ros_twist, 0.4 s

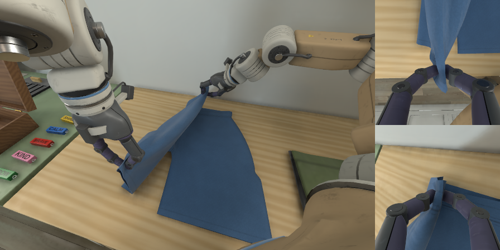R 537 -396 909, 71 8 -70, -38 -79 -48, 3, tips 0 -8 146, 0 11 146. L 328 -25 970, 0 0 -100, -72 -70 0, 0, tips 0 12 145, 0 -4 146. Base. Head -31 43. Camera 107 -46 1244, 62 -38 -69, -52 -85 0

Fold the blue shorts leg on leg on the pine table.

right_twist: {linear: {x: -0.004, y: -0.003, z: 0.001}, angular: {x: 0.00, y: 0.00, z: 0.00}}
right_gripper: {position: 0.000}
right_thumb: {thumb_x: 0.000, thumb_y: 0.000, thumb_z: 0.000}
right_index: {index_x: 0.000, index_y: 0.000, index_z: 0.000}
left_twist: {linear: {x: -0.004, y: -0.002, z: 0.002}, angular: {x: 0.00, y: 0.00, z: 0.00}}
left_gripper: {position: 0.000}
left_thumb: {thumb_x: 0.000, thumb_y: 0.000, thumb_z: 0.000}
left_index: {index_x: 0.000, index_y: 0.000, index_z: 0.000}
cmd_vel: {linear: {x: 0.000, y: 0.000}, angular: {z: 0.000}}
head: {pan: 0.00, tilt: 0.00}
